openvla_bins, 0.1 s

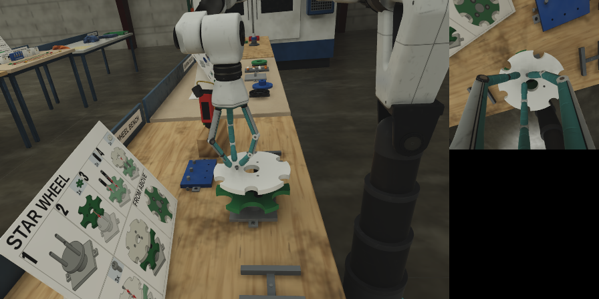R 25 26 747, 9 89 45, 82 -32 47, 20, tips 0 -17 200, 14 8 200, -14 9 199. Base. Camera 515, -9 -89 -45

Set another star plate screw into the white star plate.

127 127 129 128 128 128 29 128 128 128 128 128 128 128 128 128 128 128 128
